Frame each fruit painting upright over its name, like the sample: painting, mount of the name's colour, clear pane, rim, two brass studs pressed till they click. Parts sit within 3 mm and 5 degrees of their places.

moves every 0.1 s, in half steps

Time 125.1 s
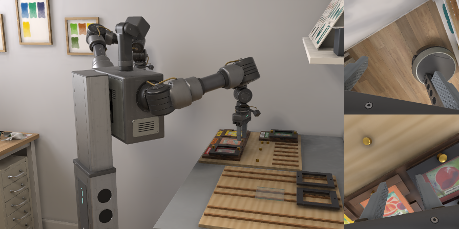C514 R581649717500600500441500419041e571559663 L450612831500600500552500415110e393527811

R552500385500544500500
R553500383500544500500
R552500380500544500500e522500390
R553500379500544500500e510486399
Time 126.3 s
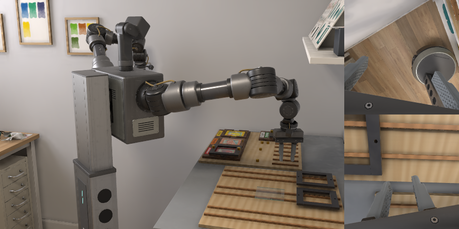C514 R613649644500600501400500502035e575561600 L450611831500600500552500415110e393527811

R549504390498542499500
R537520418498532499500
R522534450500520500500
R509528478500510500500
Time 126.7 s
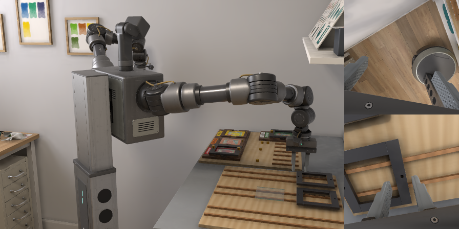C514 R621654625499600501404499527035e574565593 L450611831500600500552500415110e393527812

R503510495498504499500
hold
hold
hold
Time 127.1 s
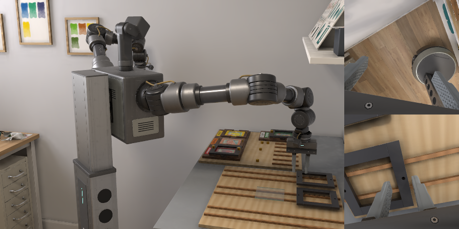C514 R621654625500600500404500528035e574566593 L450612831500600500552500415110e393527811

hold
R501512503
R499524502
R499530502
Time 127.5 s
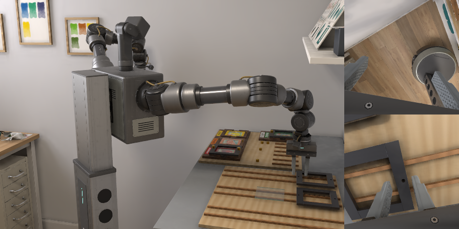C514 R621658626500600500404500528035e574567593 L450612831500600500552500415110e393527811

R500526500501500498500
R500516500
R500506500
hold
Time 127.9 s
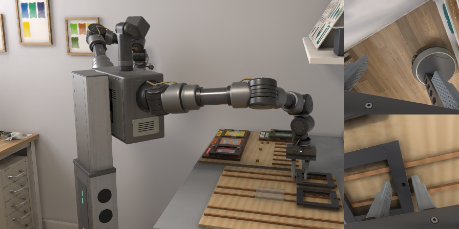C514 R621661626501600500404501528035e574569593 L450611831500600500552500415110e393527811

R500500500500500500476
hold
hold
hold
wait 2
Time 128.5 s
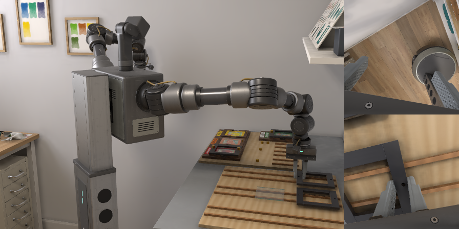C514 R621661626500600500404501528021e574569593 L450612831500600500552500415110e393527811

R498476504
R494452511
R478442538
R462448568e501466519
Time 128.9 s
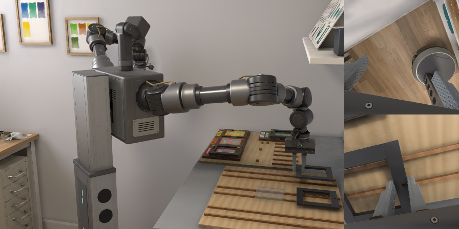C514 R619653629501600500404501528021e574565593 L450611831500600500552500415110e393527812

R452468590e507474533
R447490596e512488542
R445502600e513496548
R445500600e514496555
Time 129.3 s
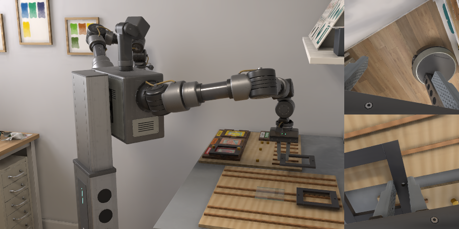C514 R609649649501600500404501528021e576562601 L450612831500600500552500415110e393527811

R445500600e512484567
R445498600e509476577
R444498602e507484576
R444498602e505492580
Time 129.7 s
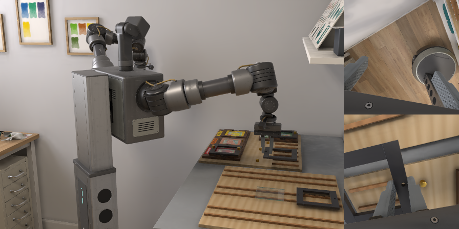C514 R597649671501600500404501528021e578558617 L450612831500600500552500415110e393527811

R446500598
R448500599
R447500601
R446500598
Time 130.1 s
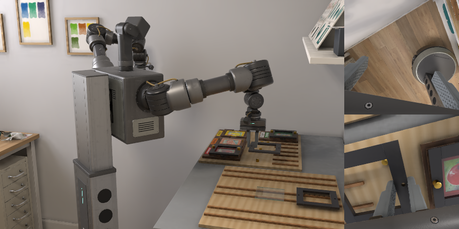C514 R586649690500600500404501528021e578558636 L450611831500600500552500415110e393527811

R446500598e484496591
R445500600
R445498600
R445498600
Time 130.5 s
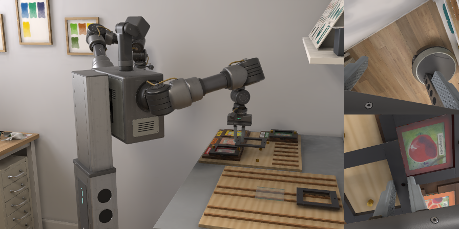C514 R573649714500600499404500528021e573559657 L450612831500600500552500415110e393527811

R445498600e457492595
R445500600e446486598
R447498601e442498596
R450502596e443508587
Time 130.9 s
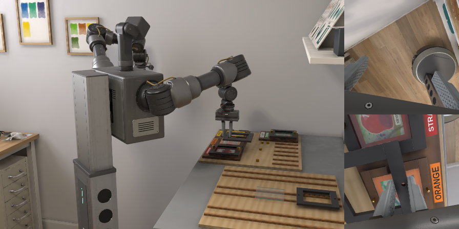C514 R561649736500600499404500528021e563558678 L450612831500600500552500415110e393527811

R461514570
R474526545
R490518519502500501500
hold
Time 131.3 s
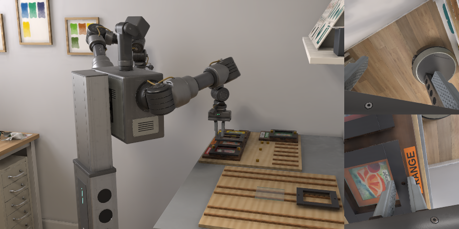C514 R555652747500600499404500528021e555562689 L450612832500600500552500415110e393527812

R501500498
hold
hold
R500500500
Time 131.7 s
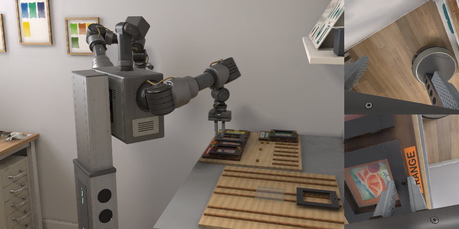C514 R555653747500600500404500528021e556562688 L450612831500600500552500415110e393527812

R501502498503500499500
R501506498
R501508498
R501508498
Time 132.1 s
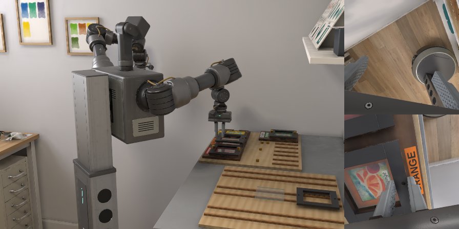C514 R555654746500600501404500528021e556563688 L450612831500600500552500415110e393527812

R500510500
R500512500
R500512500
R501510498
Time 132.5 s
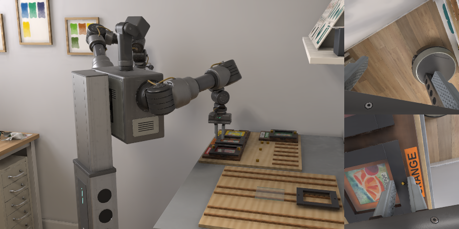C514 R556656747500600501404500528021e557565688 L450612831500600500552500415110e393527812

R501506498
R500504500
hold
hold
R500502500499500502510
